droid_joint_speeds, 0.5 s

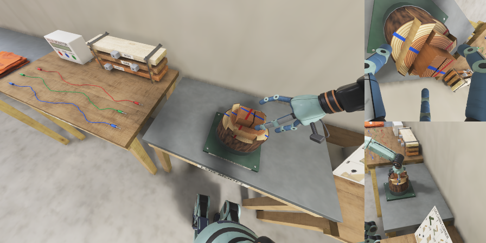R joints 24 0 112 39 70 -121, 384 -23 1024, 13 52 -85, 15 83 53, 127, tips 0 -72 147, 61 35 148, -61 35 148. Torso joints 180. Base. Camera 48 226 1417, 54 12 -83, 22 -97 0

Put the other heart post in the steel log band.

[0.07, -0.45, 0.03, -0.21, -0.20, 0.36, 0.00, 0.000, -0.001, 0.001, 0.000, 0.000, 0.000, -0.002, 0.001, -0.001, 0.000, 0.000, 0.000, 0.000]
